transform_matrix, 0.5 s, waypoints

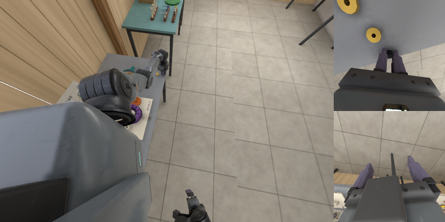R 254 -196 122, 0 0 -100, 0 -100 0, 94. L 264 770 15, 0 0 -100, 77 64 0, 17. Base. Head 80 68. Camera 170 56 857, 6 37 -93, 98 -17 0
right matrix: 1.000 0.000 0.000 0.254 0.000 -1.000 0.000 -0.196 0.000 0.000 -1.000 0.122; gripper: 0.094
left matrix: -0.636 0.771 0.004 0.264 0.771 0.636 0.001 0.770 -0.002 0.004 -1.000 0.015; gripper: 0.017
base: 0.000 0.000 0.000
head: 1.397 1.188

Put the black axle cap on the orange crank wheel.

left matrix: -0.893 0.449 0.007 0.215 0.449 0.893 -0.004 0.719 -0.008 0.000 -1.000 0.057; gripper: 0.000
head: 1.396 1.188
